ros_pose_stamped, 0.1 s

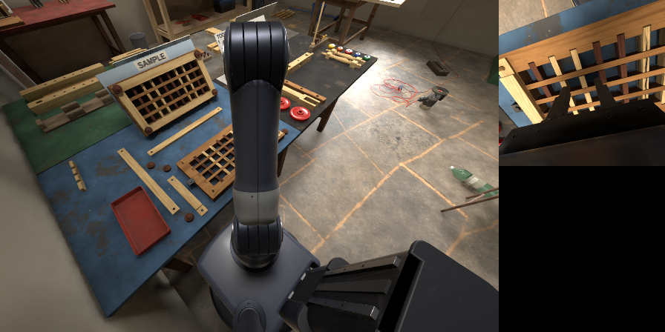R 380 -302 84, 0 0 -100, -3 100 0, 45. Base. Head -46 56. Camera -10 101 664, 39 -41 -83, -72 -69 0
pose: {position: {x: 0.3796, y: -0.3023, z: 0.0835}, orientation: {x: 0.015, y: -1.000, z: -0.001, w: 0.002}}
gripper: {position: 0.0453}
base: {forward: 0.0000, left: 0.0000, turn_left: 0.000}
head: {pan: -0.809, tilt: 0.971}

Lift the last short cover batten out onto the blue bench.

pose: {position: {x: 0.3826, y: -0.3562, z: 0.0832}, orientation: {x: 0.011, y: -1.000, z: 0.000, w: 0.002}}
